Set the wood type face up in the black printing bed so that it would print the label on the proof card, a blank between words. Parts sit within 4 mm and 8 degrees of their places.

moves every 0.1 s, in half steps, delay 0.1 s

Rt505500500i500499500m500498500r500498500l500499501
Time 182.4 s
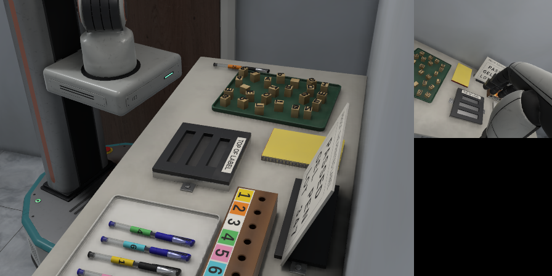C534 R461572492500600500585500447136t521485675i530648677m506649678r482650673l460647646e421532605

Rt506504501i501503499m500486501r500488502l499491505
Rt503519504i501486504m499486501r498486503l496488506
Rt500533505i503486504m498489502r494486502l496488506
Rt500533504i502486504m499486500r495485502l497487505
Rt501530501i501486503m501486500r497486501l497487504
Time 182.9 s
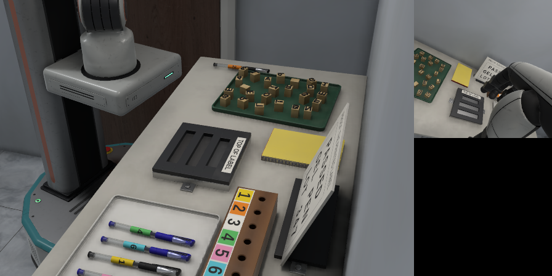C534 R461572492500600500585500447104t526510680i532636681m504634680r478633675l456634653e421532605

Rt502520499i499486502m502486499r500486500l498487504
Rt501513498i499486501m502486498r501486500l498487503
Rt501508499i499486501m501486498r502486499l499487502
Rt501507498i499486500m500487497r502486499l499487502
Rt501507498i499486500m500487497r502487498l501488501
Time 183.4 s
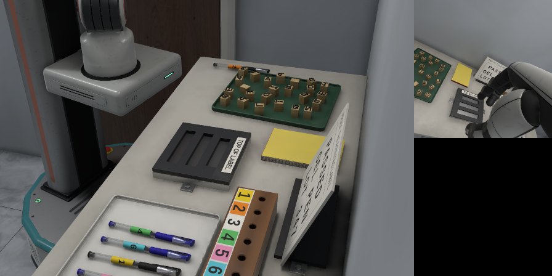C534 R461572492500600500585500447053t528537679i531614683m506609677r478609676l453611658e421532605

Rm500487496r502487497l503488500
Rt500503499i500493499m500487496r502487497l504489500
Rm500488495r501487496l505489499
R500506500i500497499m500488495r501487496l505489499
R500520500i499496499m500488494r501488495l505489498e500518500
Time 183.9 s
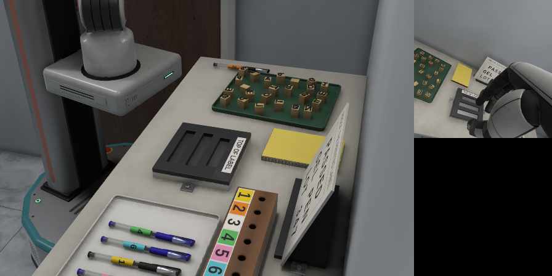C534 R461572492500600500585500447029t528544677i531599682m506589670r481588671l458592659e421532605

R500534500i499496499m500489494r502488495l504489498e500536500
R500544500i500496498m501489493r502488494l504489497e500544500
R500544500i500496499m501490493r502489494l504489497e500542500
R500538500i500496498m500490492r502489493l505490496e500542500
R500522502i500495498m500490492r501489493l505490496e500532498
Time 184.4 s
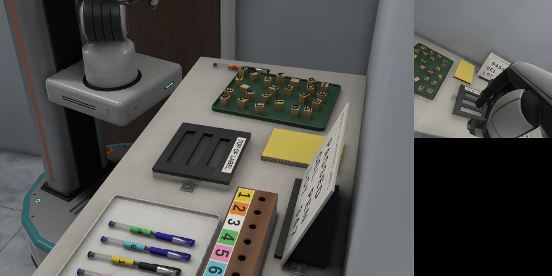C534 R461582492500600500585500447016t528544677i530593680m507571659r484568662l465574655e421541606

Rm500491492r501490493l504490495
Ri500498499m500491492r501490492l504490495
Rm500492491r502491492l505491494
Rm500492491r502491492l505491494
Rm501493491r501492491l505491494
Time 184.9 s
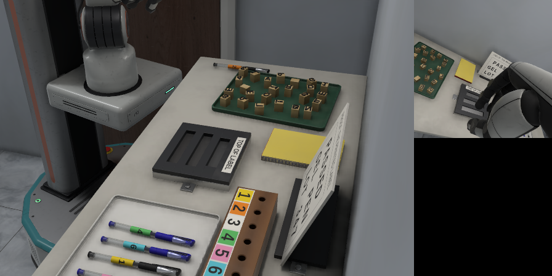C534 R461584492500600500585500447006t528544677i530588678m507556645r486552649l470558646e421545605

R506504503502504504500m500493491r501492491l505491493
R521512510505510509500m500494490r501492491l505492493
R540522518507516511500m500494490r501493490l505495495
R551530526507524507500m500495490r501493490l504497496
R558534534502532504500m500495490r501494490l504499497
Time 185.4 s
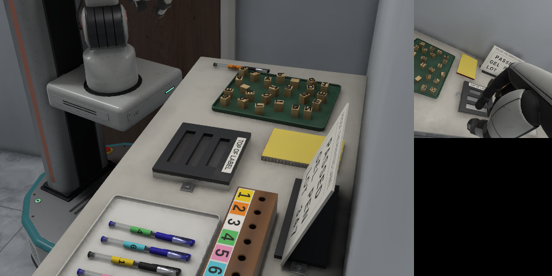C534 R467588495494600505579508440001t528544677i530588678m507545630r488539634l473544637e419545606

R563536537500536502500m500496490r501494490l504500497
R561536537500536500500m500497491r500496491l504500497
R560538535498536498500m500499493r500497493l504500497
R558536534498538498500m500500495r500499494l504500497
R556532532500538498500m500501496r500499494l504500497
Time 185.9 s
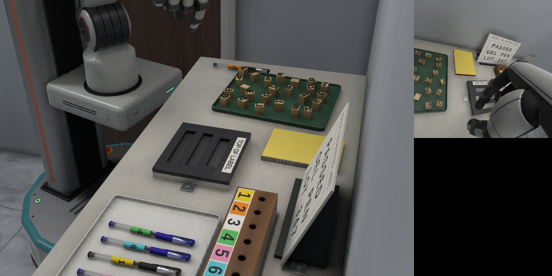C534 R484598505494600508554510417000t528544677i530588678m507540615r489533622l473541631e409547610

R554532530500542498500m500501496r500500495l504500497
R552532528498546498500m500501496r500500495l504500497
R550532529498552498500m500502496r500500495l504500497
R545528527496556498500m500502496r499500495l504500497
R543526525494562499500m500502497r499500495l504501497
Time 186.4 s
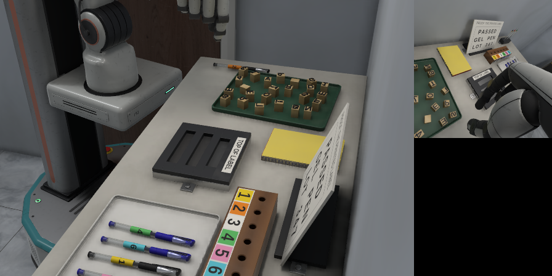C534 R498607514498600508513508401000t528544677i530588678m507542608r489534615l474539625e404546602

R545528527492570499500m500502497r499501496l504501497
R550532530490578501500m500502497r500501496l504500497
R554534532494582505500m500502497r500501496l504500496
R556536532500584504500m500502497r500501496l504500496
R558538532504584500500m500502497r499501496l504500496
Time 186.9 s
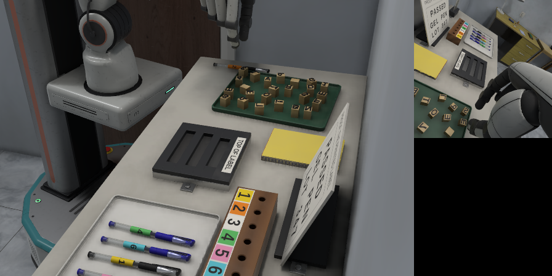C534 R512615522500600499445499416002t528544677i530588678m507546603r489535608l474538620e424543587

R560540533506584497500m500502497r499501496l504500496
R558540534507580495500m500502497r499501496l504500496
R558542536507580493500m500502497r500502497l504501496
R554538532507570491500m500503497r500502497l504501496
R550534529507558489500m500503497r499502497l504501496
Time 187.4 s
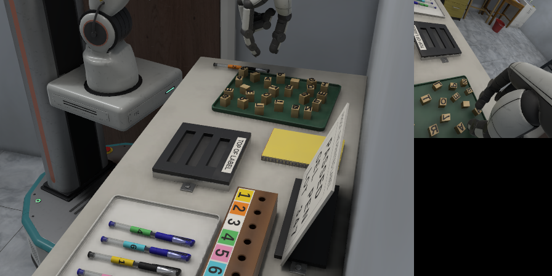C534 R528626531503600499402503478003t528544677i530588678m507549598r489538602l474538614e457550577

R541528525505546489500m500503497r499502497l504500496
R533520520503534494500m500503497r499502497l503500496
R519510512504518496500m500503497r499502497l503500496
R506502503504506496500m500503497r499502497l503501496
Rm500503497r499502497l503501496
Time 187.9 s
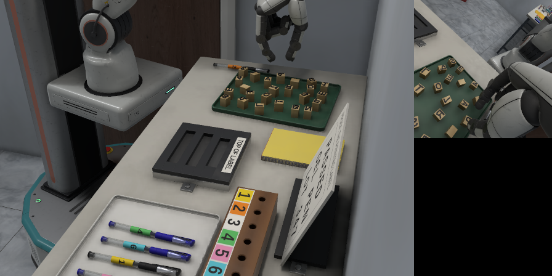C534 R538632537507600498401508510006t528544677i530588678m507555593r488541596l474538609e468557573

Rr499502497l503501496
Rr500502497l503501496
Rr500503497l503501496
Rl503501496
R496498498r499503498l503501496
Rr499503498l503501496
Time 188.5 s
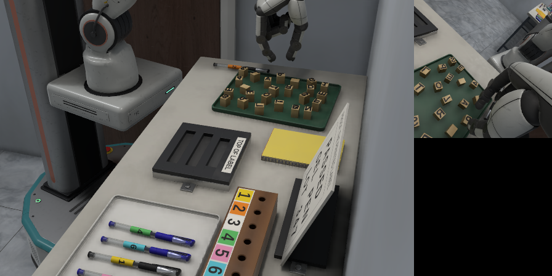C534 R538632537509600499401509510007t528544677i530588678m507557590r488545590l474539603e468557572

Rr499503498l502501496
Rr499503497l502501496
Rl502501496
R498502500r499503498l502501496
R500512502502500504500r499503498l502501496
R502524502503500508500r499503498l502502496
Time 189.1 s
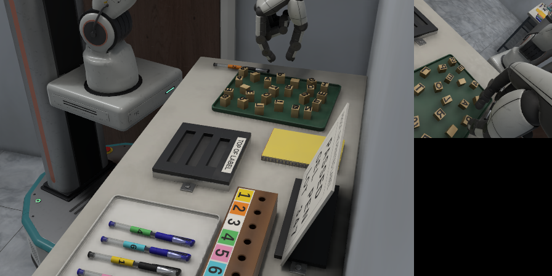C534 R538632537509600499401509510007t528544677i530588678m507557590r487551585l474541596e468557572

R504532502503500510500
R504532502501500508500l501502497
R502522502501500508500l501502497
R502512502503500506500l501502497
R500514502502500504500l501502496
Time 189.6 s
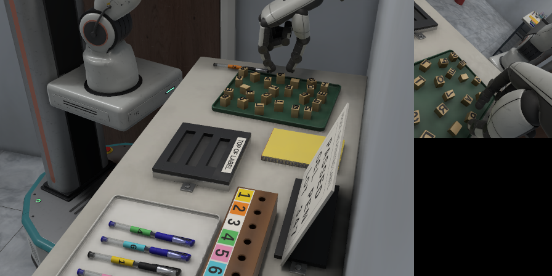C534 R538639537500600501401500511007t528544677i530588678m507557591r486554583l473543591e474561571

R498518500l501502496
R498514500l501502496
R498506498l501502497
R498504500l501502497
Rl501502497
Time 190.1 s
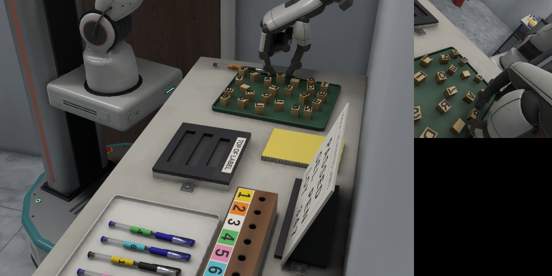C534 R539643538498600502401498511007t528544677i530588678m507557590r486554583l472546586e476563570

Rl501502497
Rl501502497
Rl501502497
Rl501502497
Rt500503500i500496500l500502498
Rl500502498
Rl500502498
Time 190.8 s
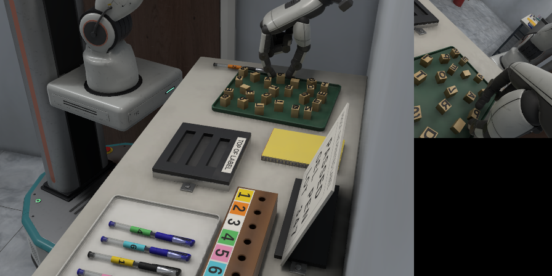C534 R539644538498600502401498511006t528545677i530587678m507557590r486554583l471550580e476563570

Rt500502500i500498500l500503498
Rt500503500i499497500
Rt500504500i499496500
Rt500505499i499495499
Rt500506499i500495498
Rt502506498i501497498
Ri501498499
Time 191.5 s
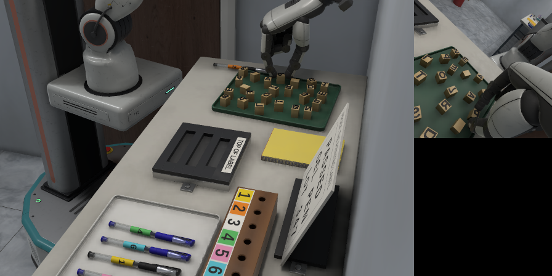C534 R539644538498600502401498511003t528547678i529585679m507557590r486554583l470553578e476563570

hold
hold
R496482498499500492500
R494464497498496486500
R488444485499480490500
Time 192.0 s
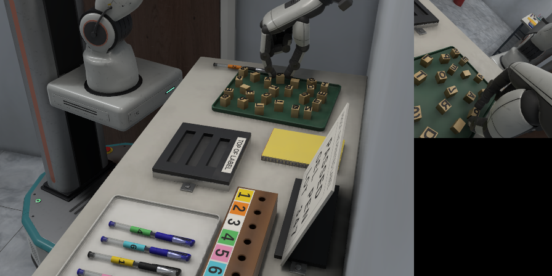C534 R539643537500600501401500511002t530549677i531586679m507557591r486554583l470553578e475562570

R482440470500462496500
R473450445500442500500
R465468425498426502500
R462480418496418504500
R463488422495418507500
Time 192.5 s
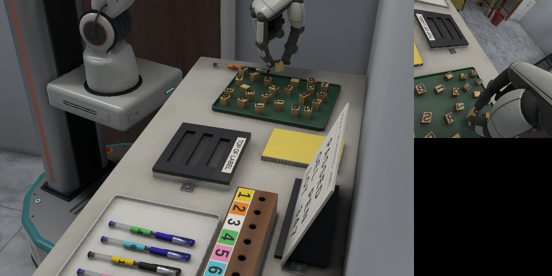C534 R534630526504600503405505468002t530549677i531586679m507557590r486554583l470553578e463554573

R465494427493418505500
R466496431492418503500
R466496433494418501500
R466498435498418498500
R466498435498418496500
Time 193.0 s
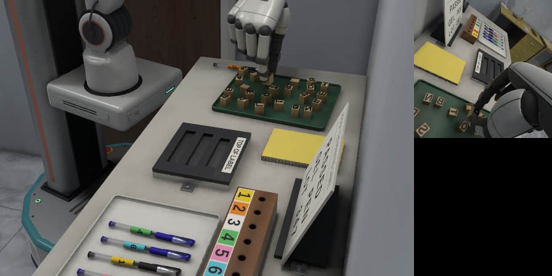C534 R524629506498600502456501410002t530549677i531586679m507557590r486554583l470553578e443546579

R469498437498420496500
R471498443498428498500
R472498447498438498500
R472498445500446496500
R471498443500454496500
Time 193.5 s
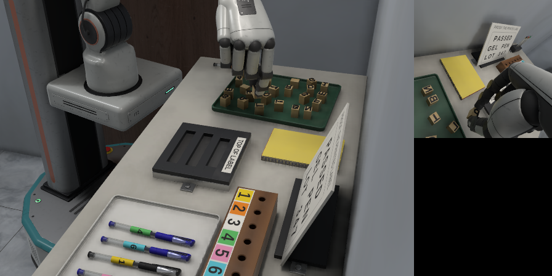C534 R517629490497600502525503403002t530549677i531586679m507557590r486554583l470553578e427543584

R471498441498460496500
R470498435498464498500
R468498433500466498500
R468500433500464498500
R468500433500464498500
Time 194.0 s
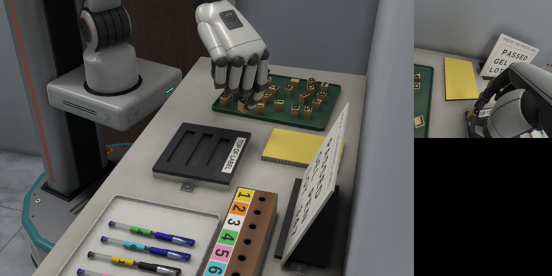C534 R509629473497600502560503420002t530549677i531586679m507557590r486554583l470553578e429543579

R468500431500462498500
R466502429500460498500
R465506427500458498500
R468510433500458500500
R471514443500462500500
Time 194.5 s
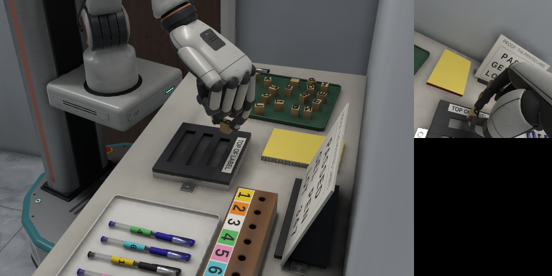C534 R501629454498600501586503448002t530549677i531586679m507557590r486554583l470553578e433548560

R477518454500470500500
R487524473500482500500
R495522493500490500500
R498510500
hold
